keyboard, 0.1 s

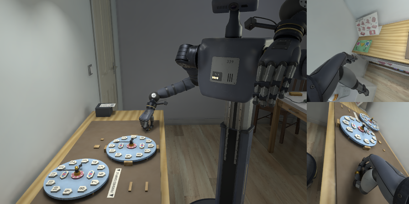R -41 595 1266, 6 100 -5, -59 -1 -81, 1, tips 18 34 106, 19 57 108, 7 43 67, -10 40 59, -21 40 54. L 274 151 514, 0 100 0, 66 0 75, 96, tips 15 12 123, 21 -106 124, 4 -106 125, -12 -107 122, -28 -104 102. Base. Camera 607, -1 30 95, 100 2 0

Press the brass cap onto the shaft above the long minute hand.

R> x1
